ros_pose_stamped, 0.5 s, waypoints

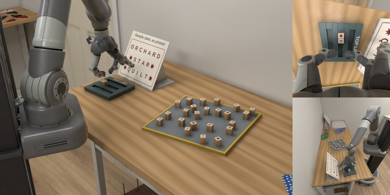R 333 428 76, 3 2 -100, 90 44 3, 20, tips 0 -23 158, 30 117 164, 0 21 161, -30 120 161. Base. Camera 45 -1201 748, 24 87 -44, 95 -30 -5
pose: {position: {x: 0.3331, y: 0.4280, z: 0.0761}, orientation: {x: 0.527, y: 0.850, z: 0.014, w: 0.009}}
gripper: {position: 0.0203}
thumb: {thumb_x: 0.0000, thumb_y: -0.0228, thumb_z: 0.1580}
index: {index_x: 0.0303, index_y: 0.1169, index_z: 0.1638}
middle: {middle_x: 0.0000, middle_y: 0.0209, middle_z: 0.1606}
ring: {ring_x: -0.0303, ring_y: 0.1200, ring_z: 0.1612}
base: {forward: 0.0000, left: 0.0000, turn_left: 0.000}

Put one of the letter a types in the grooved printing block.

pose: {position: {x: 0.4206, y: 0.2606, z: 0.0836}, orientation: {x: 0.603, y: 0.798, z: 0.010, w: 0.009}}
gripper: {position: 0.0207}
thumb: {thumb_x: 0.0000, thumb_y: -0.0226, thumb_z: 0.1581}
index: {index_x: 0.0303, index_y: 0.1233, index_z: 0.1579}
middle: {middle_x: 0.0000, middle_y: 0.0204, middle_z: 0.1605}
ring: {ring_x: -0.0303, ring_y: 0.1249, ring_z: 0.1573}
base: {forward: 0.0001, left: 0.0000, turn_left: 0.000}
